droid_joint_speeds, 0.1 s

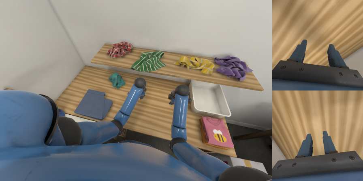R joints -5 12 109 -1 -110 -86, 528 -177 929, 20 1 -98, -98 -2 -20, 31. L joints -18 14 107 -5 -109 -43, 527 87 933, 23 2 -97, 83 51 20, 59. Torso joints 696. Base. Camera 100 17 1611, 56 14 -82, 24 -97 0

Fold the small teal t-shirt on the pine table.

[0.00, 0.00, 0.00, 0.00, 0.00, 0.00, 0.67, 0.30, -0.08, 0.11, 0.03, 0.00, 0.39, 0.32, 0.000, 0.000, 0.000, 0.00]
